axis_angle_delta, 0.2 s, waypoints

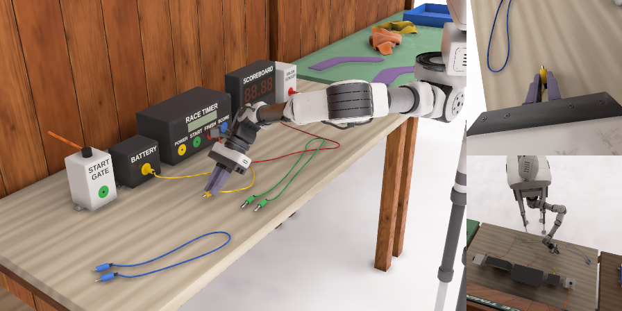R 801 201 51, 39 56 -73, 83 -56 0, 12. Base. Camera 400 1401 781, 24 -86 -45, -97 -25 -4

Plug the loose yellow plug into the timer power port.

position: 2.3 -5.2 1.0; rotation: 0.00 0.00 -1.00 19.5; gripper: 0.0
base: 0.0 0.0 0.0
